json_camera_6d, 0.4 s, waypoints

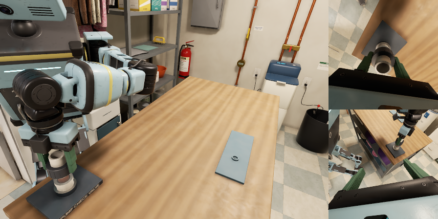R -571 -12 410, 69 46 56, 58 12 -81, 110. L -264 141 493, -5 87 48, 99 9 -7, 56. Base. Camera 1328, 5 -87 -49
{"right": {"position": [-0.571, -0.012, 0.410], "rotation": [0.439, -0.880, 0.180, 0.579, 0.124, -0.806], "gripper": 0.110}, "left": {"position": [-0.264, 0.141, 0.493], "rotation": [0.109, -0.477, 0.872, 0.993, 0.092, -0.074], "gripper": 0.056}, "base": [0.000, 0.000, 0.000]}

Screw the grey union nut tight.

{"right": {"position": [-0.571, -0.013, 0.410], "rotation": [0.439, -0.880, 0.180, 0.579, 0.124, -0.806], "gripper": 0.110}, "left": {"position": [-0.264, 0.141, 0.493], "rotation": [0.467, -0.412, 0.783, 0.884, 0.256, -0.392], "gripper": 0.067}, "base": [0.000, 0.000, 0.000]}
